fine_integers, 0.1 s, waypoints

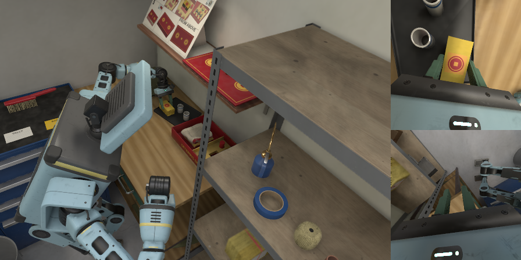R 353 -210 151, 0 -1 -100, -100 -8 0, 26. L 395 613 58, 19 -33 -92, -86 -51 0, 53. Base. Camera 354 -795 1182, 12 72 -68, 99 -9 9
35258,-20963,15124,23043,-21303,62,2607,39529,61265,5845,25222,-14439,4988,5280,0,0,0

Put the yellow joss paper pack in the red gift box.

35234,-21032,15096,23066,-21320,6,2607,40436,60180,11845,25349,-14253,5016,4922,-18,11,3
